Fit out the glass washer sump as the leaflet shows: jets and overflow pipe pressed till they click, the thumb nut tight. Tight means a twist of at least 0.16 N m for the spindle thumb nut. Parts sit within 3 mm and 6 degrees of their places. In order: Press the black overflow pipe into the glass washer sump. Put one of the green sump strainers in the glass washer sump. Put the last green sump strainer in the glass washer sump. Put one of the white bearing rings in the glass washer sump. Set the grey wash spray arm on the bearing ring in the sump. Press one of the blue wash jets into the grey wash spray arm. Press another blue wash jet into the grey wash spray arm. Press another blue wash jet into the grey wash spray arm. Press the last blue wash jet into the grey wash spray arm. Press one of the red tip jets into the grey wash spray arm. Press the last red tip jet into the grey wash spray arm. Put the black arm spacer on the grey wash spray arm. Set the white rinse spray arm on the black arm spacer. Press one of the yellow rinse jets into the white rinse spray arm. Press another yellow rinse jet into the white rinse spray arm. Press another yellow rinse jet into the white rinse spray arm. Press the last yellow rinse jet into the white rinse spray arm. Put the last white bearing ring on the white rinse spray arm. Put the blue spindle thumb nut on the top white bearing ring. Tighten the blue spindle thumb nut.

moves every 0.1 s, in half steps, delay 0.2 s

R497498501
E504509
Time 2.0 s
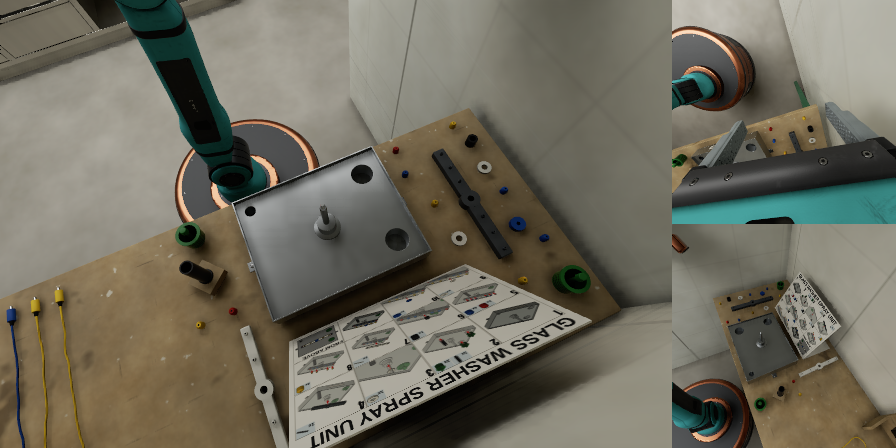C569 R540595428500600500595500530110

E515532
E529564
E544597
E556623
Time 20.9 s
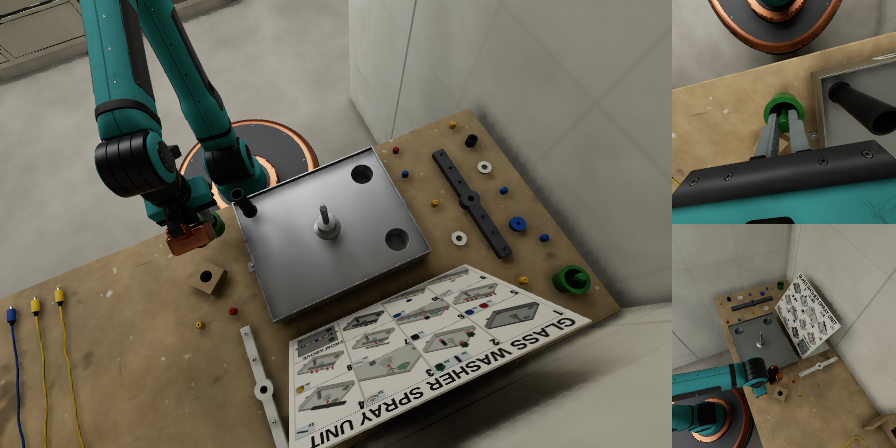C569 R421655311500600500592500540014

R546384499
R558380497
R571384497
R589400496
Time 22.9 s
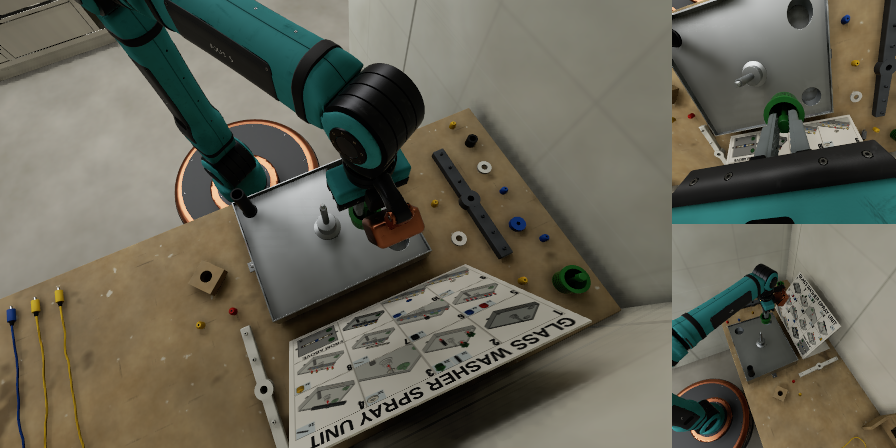C569 R507629304499600500591501540014

R570584496
R550566496
R531548498
R513528499
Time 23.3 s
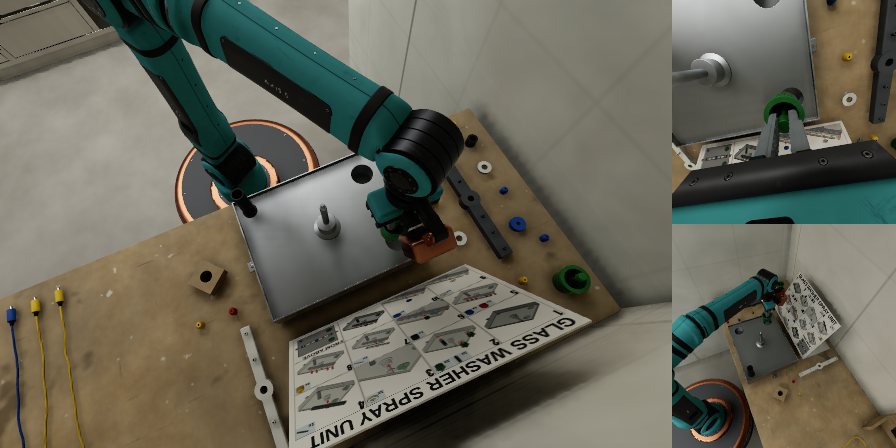C569 R521644303499600500592500540014

hold
hold
hold
hold
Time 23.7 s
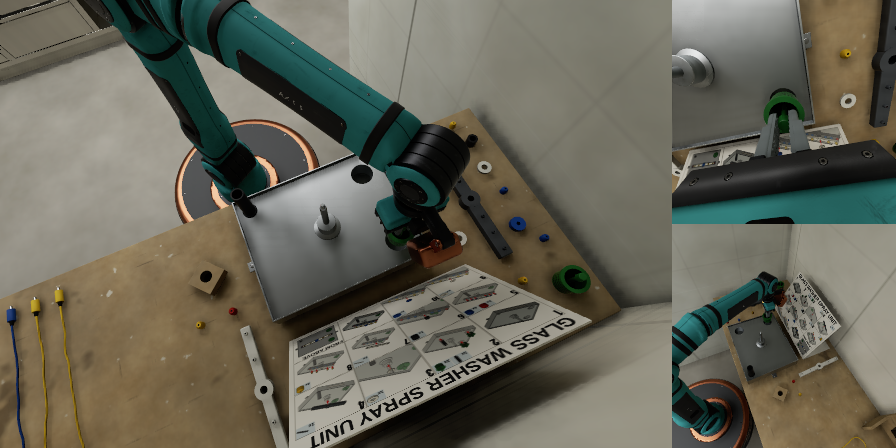C569 R524649303500600500592500540014

hold
hold
hold
R495496502
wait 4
R500514500
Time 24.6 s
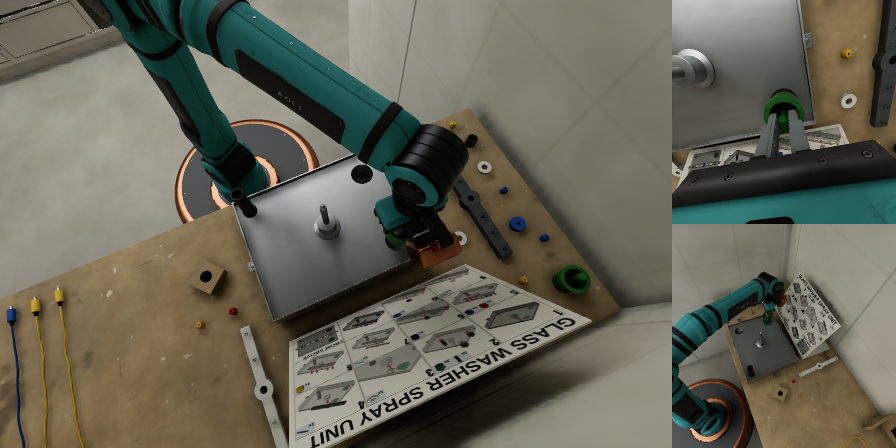C569 R524649303500600500592500540014

R499532497
R499552497
R498560499
R497558501
R499550502
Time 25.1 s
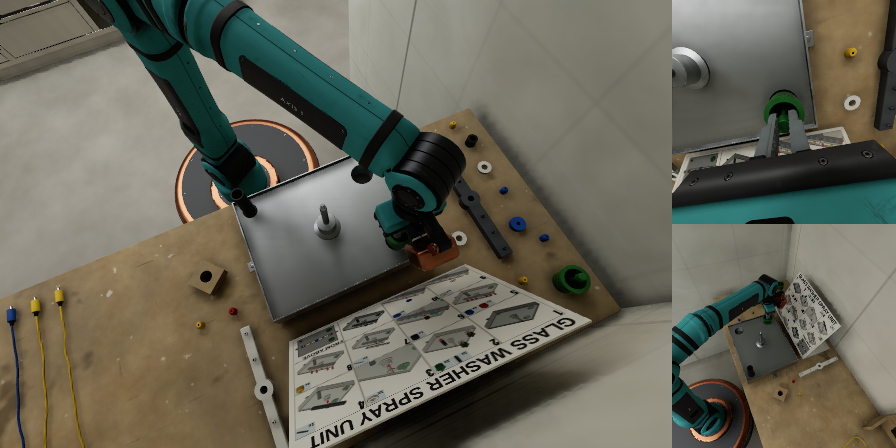C569 R524654303500600500592500540014

R499530502
R497514501
hold
hold
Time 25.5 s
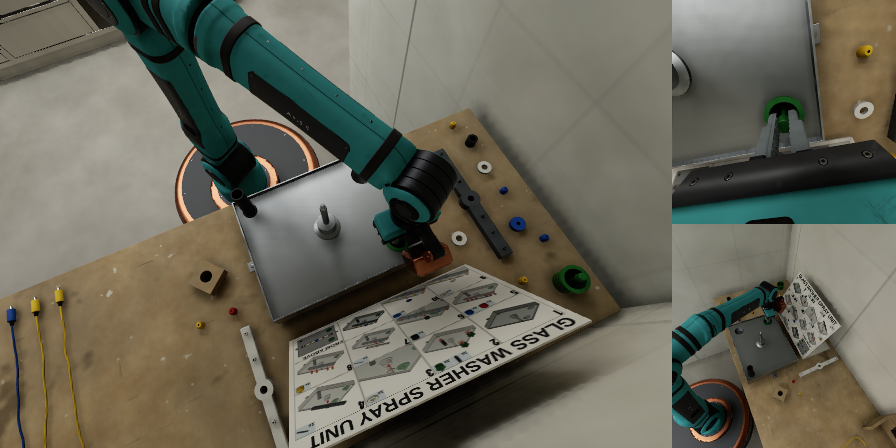C569 R524663303500600500592500540014

hold
R497500501500500500515
R497500501500500500513
hold
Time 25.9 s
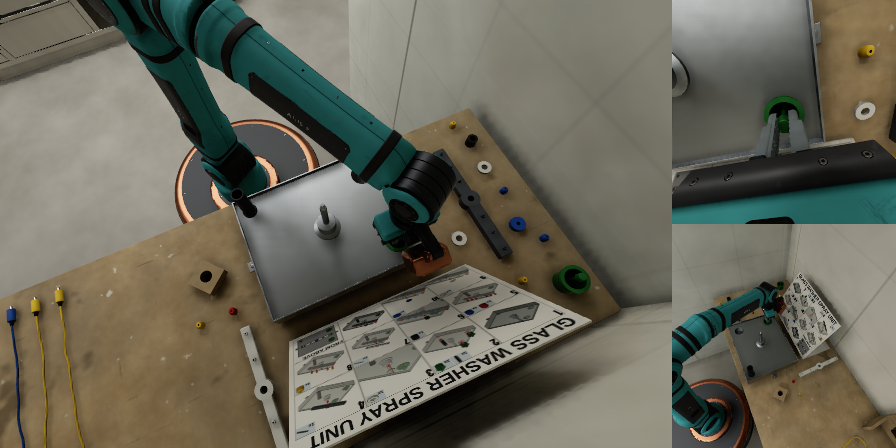C569 R524663303500600500592500540016

hold
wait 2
R499482502
R502464501
R509438500498500499500
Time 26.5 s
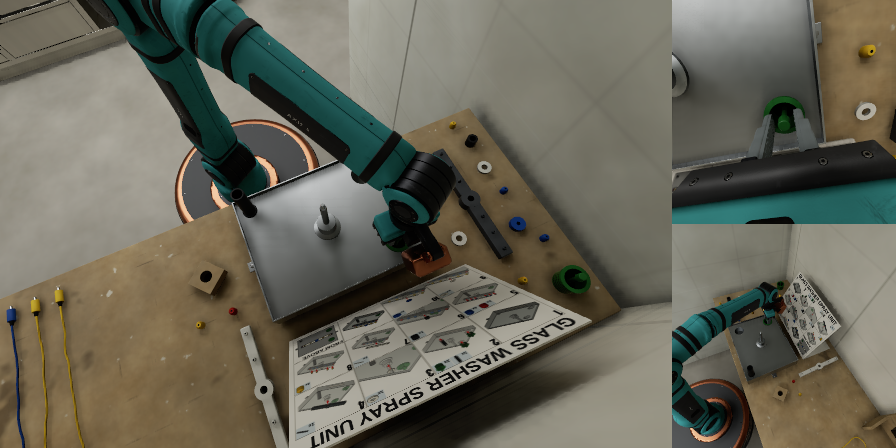C569 R524664303500600500592500540027

R522420494496500498500
R549416489493500497500
R576422481491500496509
R603440475487500494500
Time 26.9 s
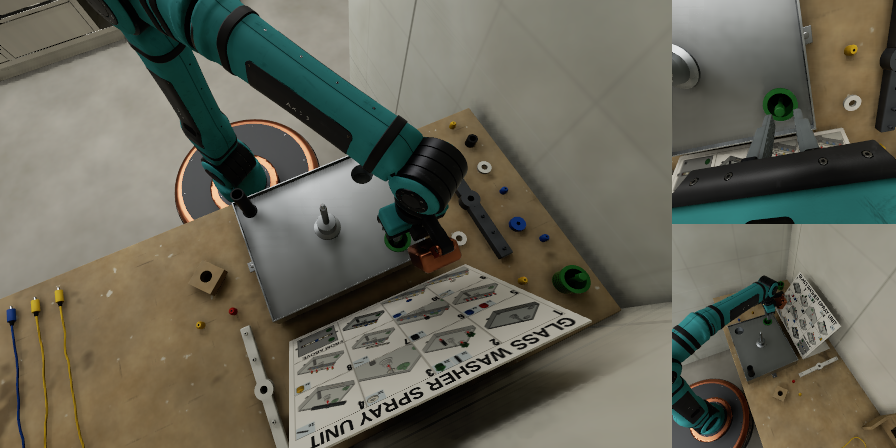C569 R527654302500600499592500540027

R619454472485500494500
R629466469484500493500
R632474468484500491500
R634482469484498491500
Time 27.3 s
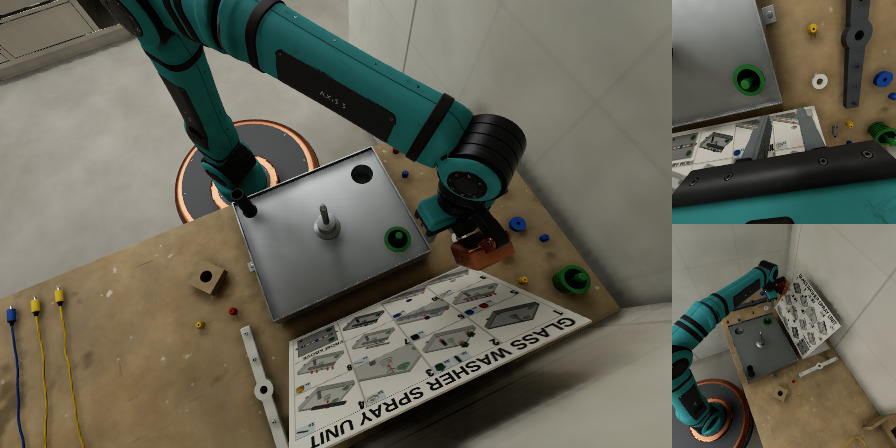C569 R544644298503600492592501540036

R633492466484500491500
R635504467484500493500
R633516467484500493500
R632526468484500491500
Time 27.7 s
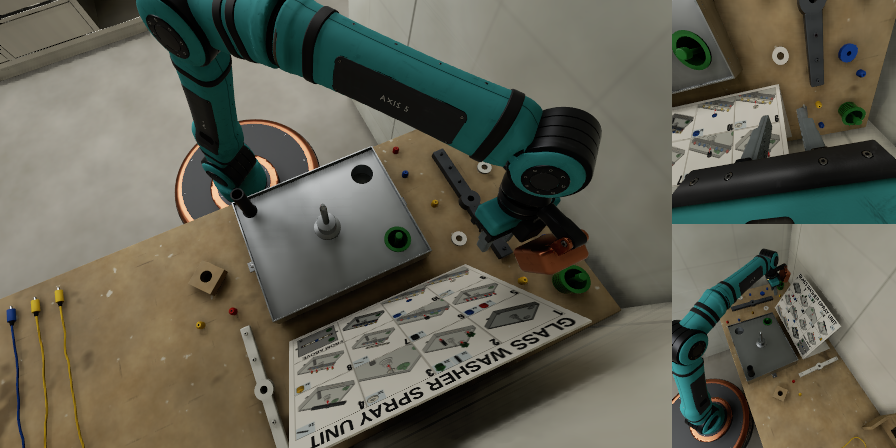C569 R567641292507598483591500540036

R627536469484500491500
R626542468484500491500
R624544471484500493500
R615542472485500494500
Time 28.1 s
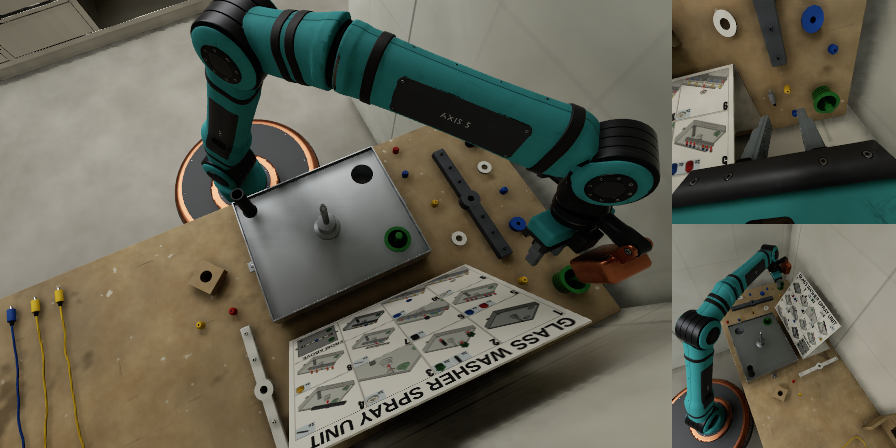C569 R589646286511596474592500540036

R600536476487500494500
R576528481490500493500
R553518488492498494500
R527508492
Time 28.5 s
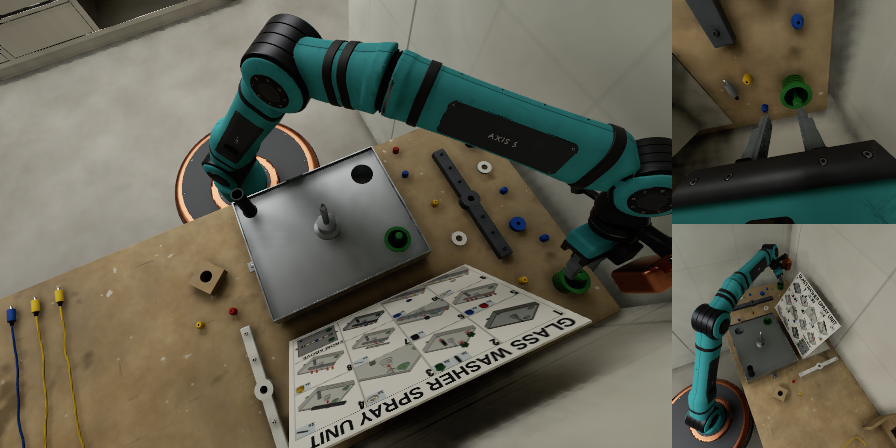C569 R608654282514593467592501540036

hold
R503498499
hold
hold
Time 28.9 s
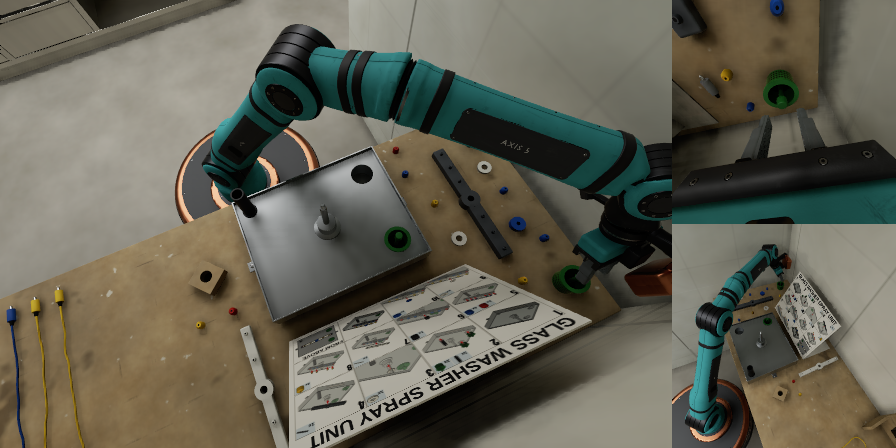C569 R614656280516592464591500541036

R497508501
R497518501
R497532501
R497540501
R497540501
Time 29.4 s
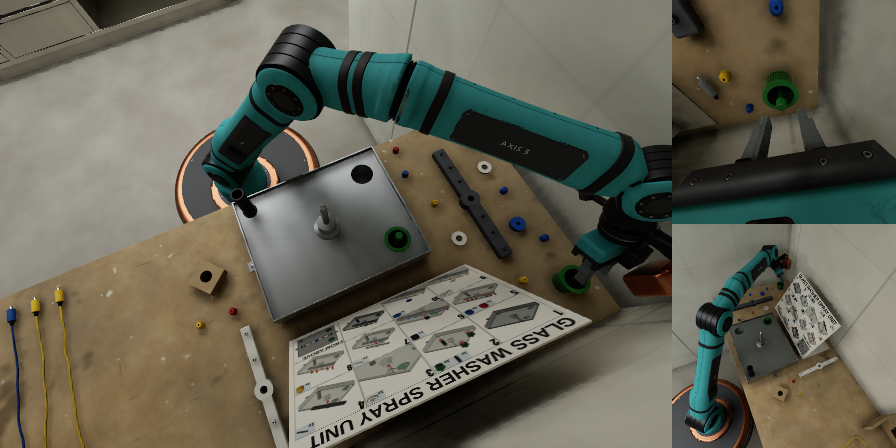C569 R614657280516592464591500541036

R497532501
R497516501
R497506501
hold
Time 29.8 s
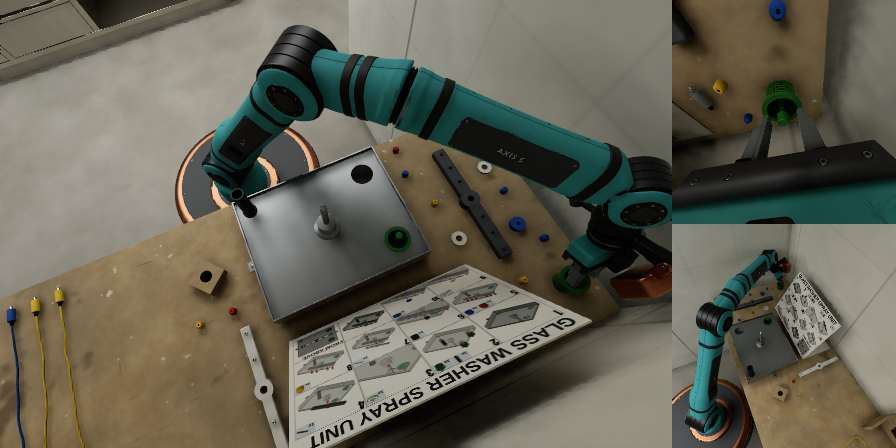C569 R614664280516592464591500541036

R497498501500500500464
hold
hold
hold
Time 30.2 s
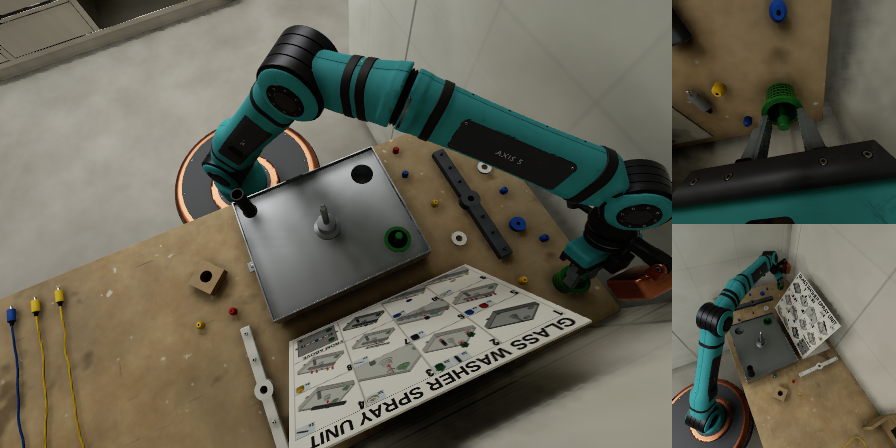C569 R614665280516592464591500541031

R497494501
R499488502
R499480502
R497470501
R497464501
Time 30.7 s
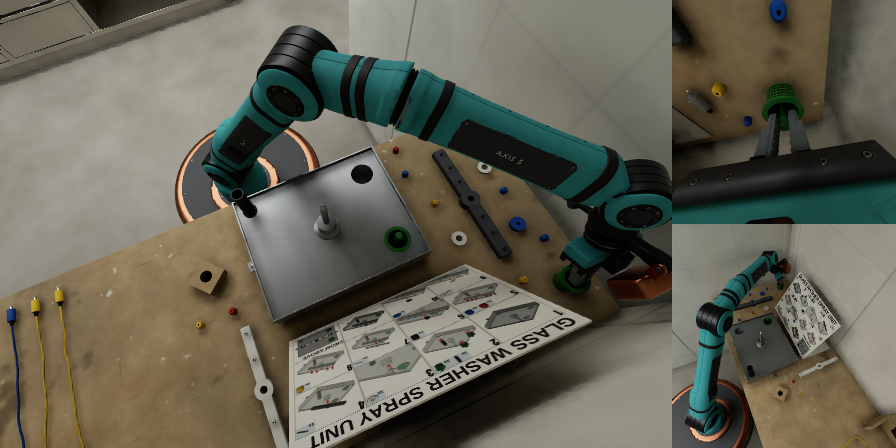C569 R614665280516592464591500541014

R497462501
R497466501
R497476501
hold
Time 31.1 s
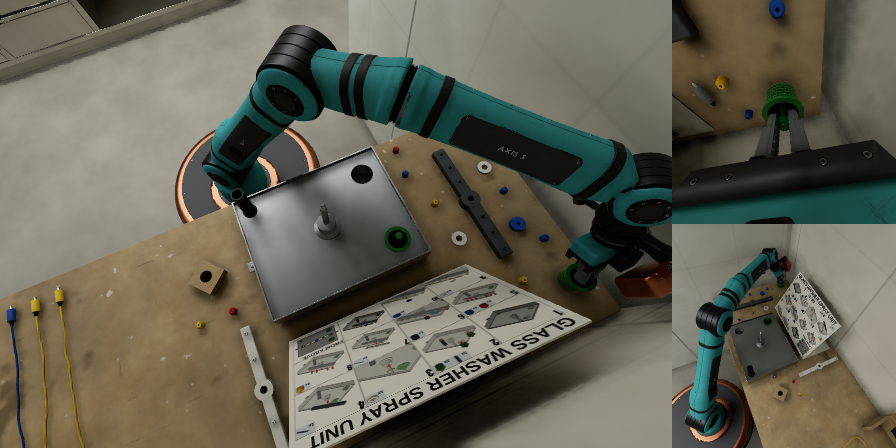C569 R614660280516592464591500541014

hold
hold
hold
R487490510
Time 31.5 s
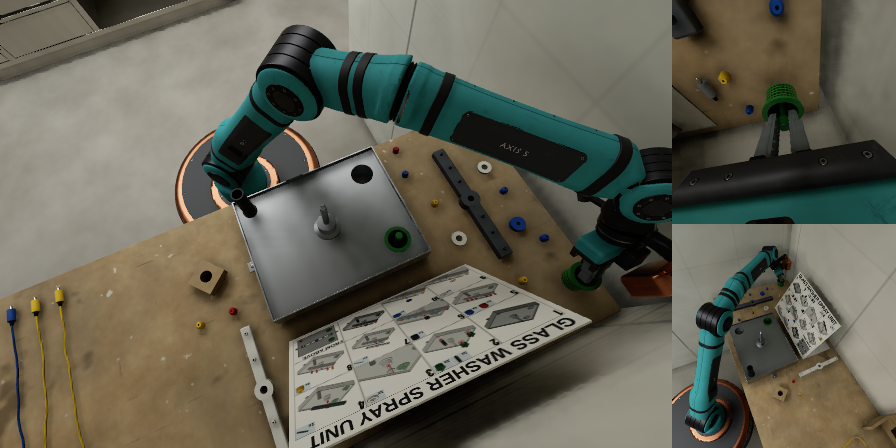C569 R614658280516592464591500541014

R473482516
R449470530
R429462541
R411460552
R396462561
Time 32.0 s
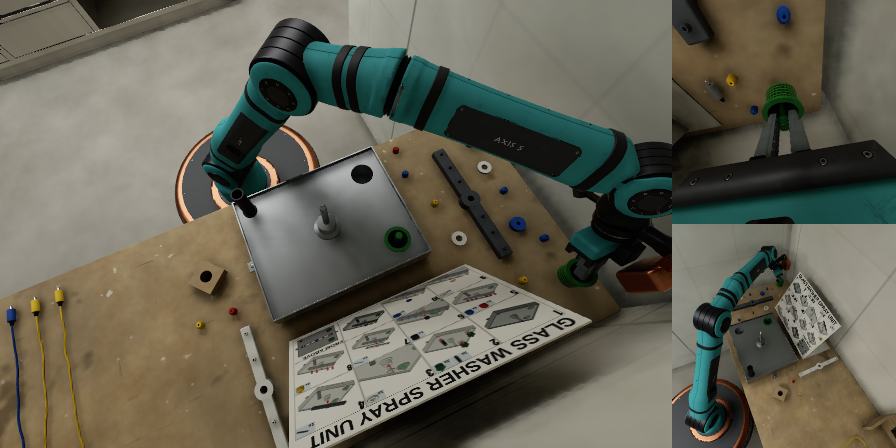C569 R610656282516592464591500541014

R387470568
R381478569
R381484570
R381490570
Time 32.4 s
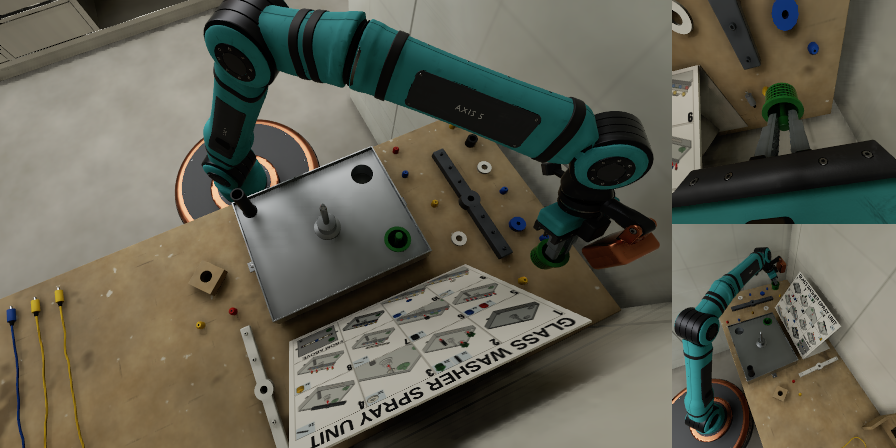C569 R594650292516592464591500541014

R380492571
R379494570
R379492570
R379492569
